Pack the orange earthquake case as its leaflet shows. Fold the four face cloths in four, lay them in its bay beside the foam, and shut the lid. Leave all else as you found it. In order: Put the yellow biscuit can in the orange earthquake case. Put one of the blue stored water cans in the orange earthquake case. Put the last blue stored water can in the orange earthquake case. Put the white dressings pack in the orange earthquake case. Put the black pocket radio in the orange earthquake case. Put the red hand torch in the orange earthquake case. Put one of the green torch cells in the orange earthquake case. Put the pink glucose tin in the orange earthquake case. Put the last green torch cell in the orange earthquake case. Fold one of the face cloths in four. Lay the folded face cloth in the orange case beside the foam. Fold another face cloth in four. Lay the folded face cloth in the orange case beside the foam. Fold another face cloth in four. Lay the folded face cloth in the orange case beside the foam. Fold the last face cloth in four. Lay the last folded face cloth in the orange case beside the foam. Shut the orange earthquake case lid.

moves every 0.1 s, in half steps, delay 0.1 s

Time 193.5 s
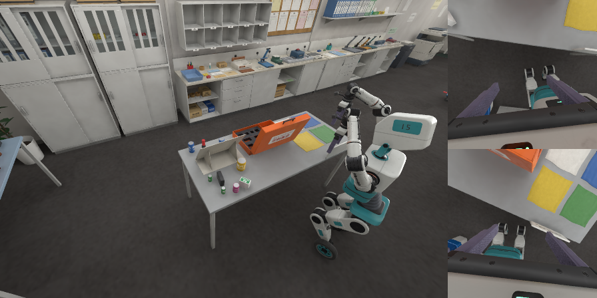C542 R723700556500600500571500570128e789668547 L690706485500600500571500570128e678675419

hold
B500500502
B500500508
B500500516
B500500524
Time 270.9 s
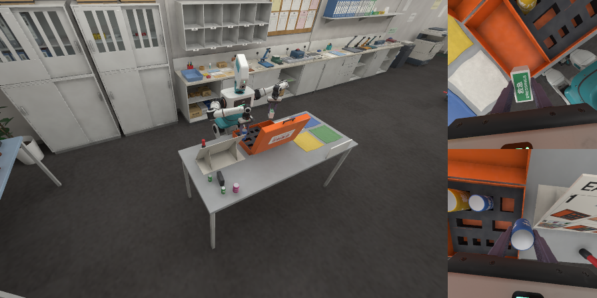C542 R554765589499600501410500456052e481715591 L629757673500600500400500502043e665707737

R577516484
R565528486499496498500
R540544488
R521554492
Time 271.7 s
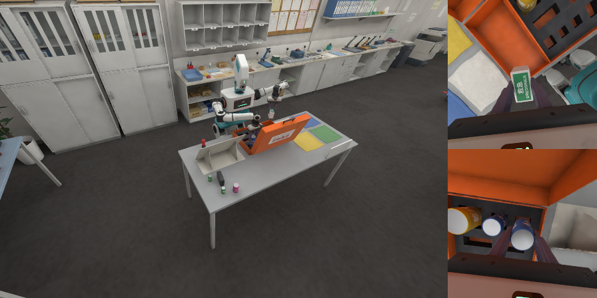C542 R573779584500600500412500452052e499722591 L629757673500600500400500502043e665707737

hold
hold
R500502500
R499506502
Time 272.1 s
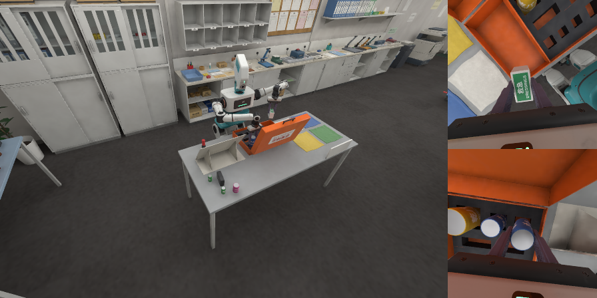C542 R573780585500600500412500452052e499722590 L629757673500600500400500502043e665707737

R499514502
R500516500
R500514500
R500510500
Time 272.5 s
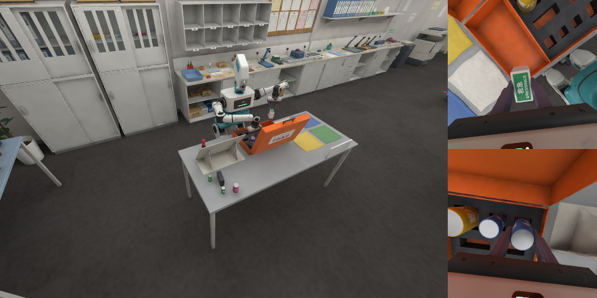C542 R573783585500600500412500452052e498724590 L629757673500600500400500502043e665707737

hold
hold
hold
R500506500
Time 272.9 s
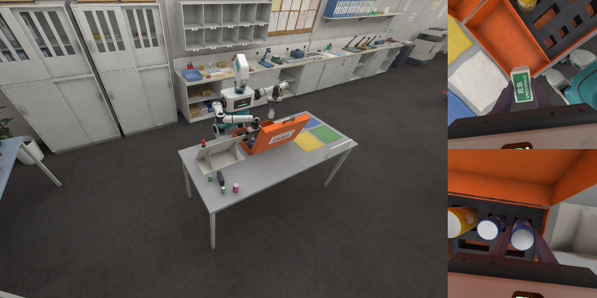C542 R573785585500600500412500452052e498724590 L629757673500600500400500502043e665707737

R500514500
R500522500
R500524500
R500520500
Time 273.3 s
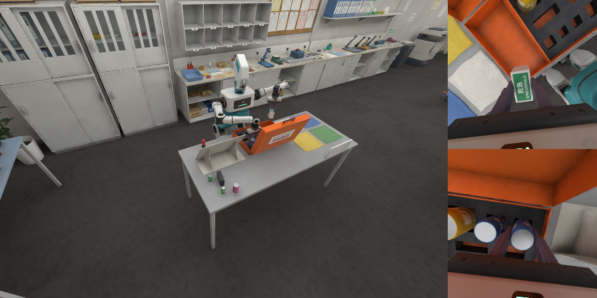C542 R573789585500600500412500452052e498726590 L629757673500600500400500502043e665707737

R500514500
R500506500
hold
hold
R500502500500500500514
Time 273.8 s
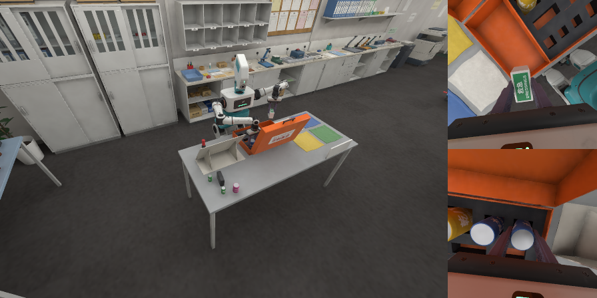C542 R573791585500600500412500452052e498727590 L629757673500600500400500502043e665707737

R500502500500500500513
hold
hold
hold
hold
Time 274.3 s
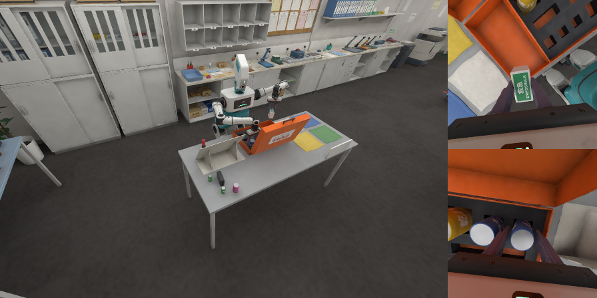C542 R573791585500600500412500452065e498727590 L629757673500600500400500502043e665707737

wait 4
R500482500
R498460501
R500438500
R500430500e502460506
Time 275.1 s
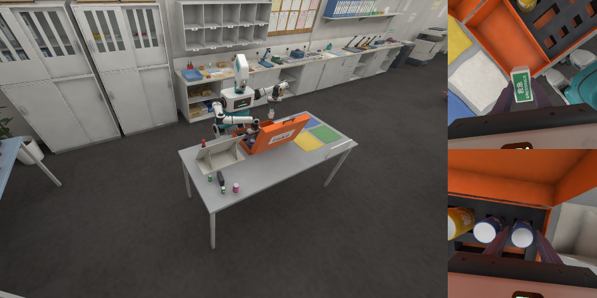C542 R573787585500600500412500452065e498725590 L629757673500600500400500502043e665707737

R501440502
R501458502
R500478500
hold
